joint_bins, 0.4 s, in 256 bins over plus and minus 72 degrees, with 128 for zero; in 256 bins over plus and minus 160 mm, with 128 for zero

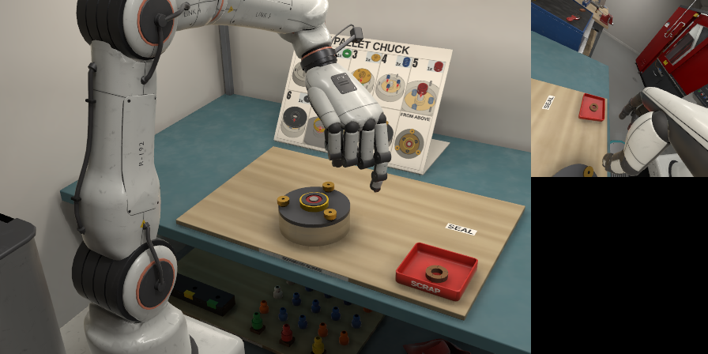R joints 3 7 103 -67 106 87, 499 -154 204, 0 0 -100, -45 -89 0, 58, tips 21 12 177, 21 121 178, 9 62 105, -14 57 94, -30 55 85. Torso joints 481. Base. Camera -450 -595 776, 72 49 -49, 53 -85 -6

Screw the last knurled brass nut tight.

133 107 146 135 90 100 108 128 128 128 128 128 128 128 128 128 128 128 128 128 128 128 128 128 128 128
